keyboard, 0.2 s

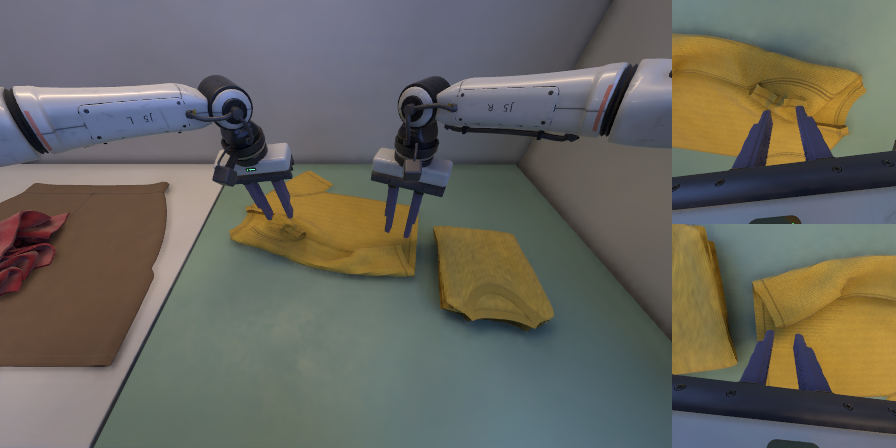R 134 405 391, 1 100 -3, -91 2 42, 30. L -128 397 433, 13 98 16, -99 13 1, 36. Base. Head 3 45. Camera 1260, 0 71 71, 100 0 0

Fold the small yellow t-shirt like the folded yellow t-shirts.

R> a1 s4 e7 z3 L> a2 s5 i1 q7 l3 x3
